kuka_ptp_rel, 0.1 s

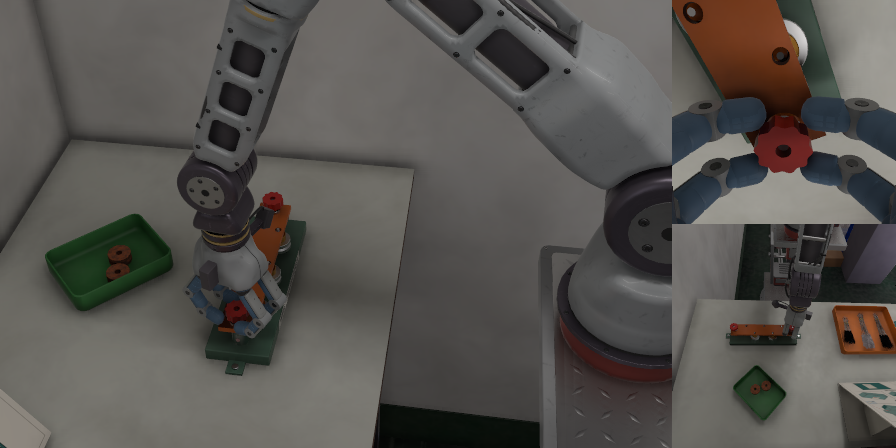R joints 7 45 116 0 20 -166, 714 -56 64, -1 0 -100, -93 36 1, 18, tips 19 -17 130, 18 17 130, -18 17 131, -18 -18 130. Torso joints 506. Base. Camera 441 735 972, 13 -73 -67, -99 -16 -2

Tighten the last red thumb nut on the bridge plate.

PTP_REL {A1 -0.07, A2 -0.01, A3 0.04, A4 -0.30, A5 -0.06, A6 0.88}
GRIP(11.0)
SET_thumb({thumb_x 0.0, thumb_y 1.4, thumb_z 0.0})
SET_index({index_x 0.0, index_y -1.1, index_z 0.0})
SET_middle({middle_x 0.0, middle_y -1.1, middle_z 0.0})
SET_ring({ring_x 0.0, ring_y 1.7, ring_z 0.0})
